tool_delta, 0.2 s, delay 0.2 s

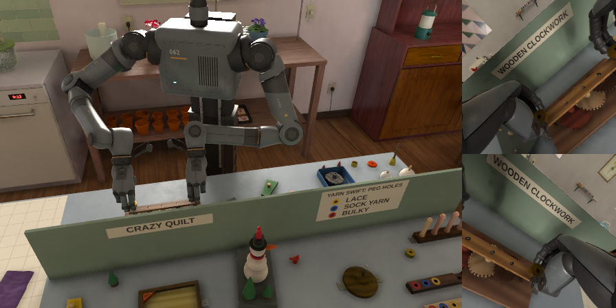R -331 819 817, 0 100 0, 10 0 -99, 22, tips 16 27 123, 25 67 124, 6 65 124, -14 43 57. L -124 822 861, -1 100 0, -12 0 99, 22, tips 16 -28 124, 25 -66 125, 6 -67 125, -14 -42 57. Base. Camera 913, 0 60 80, 100 -1 0

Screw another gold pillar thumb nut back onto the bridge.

R502501501500500499485t503515496i499493498m500493498r500500500 L500500500500500500485t501485496i500506498m500509497r500500500 B500500500
